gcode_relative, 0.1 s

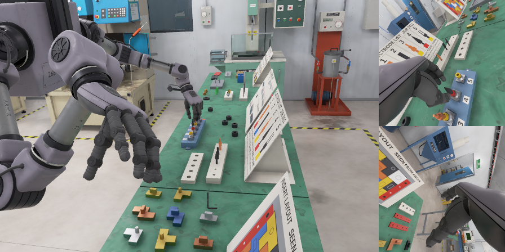R 483 -506 443, 2 -57 -82, 96 -23 19, 96, tips 15 -12 123, 26 105 124, 5 106 125, -16 106 122, -40 102 103. L 370 559 123, 0 -5 -100, -73 69 -3, 31, tips 15 -24 124, 22 -69 126, 5 -69 126, -11 -40 66, -27 -38 59. Base. Camera 670 -858 666, -20 90 -38, 98 20 -6

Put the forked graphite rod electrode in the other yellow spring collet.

T2 G91 G1 X6.4 Y-11.5 Z17.7 A0.1 B0.0 C1.8 S30.9
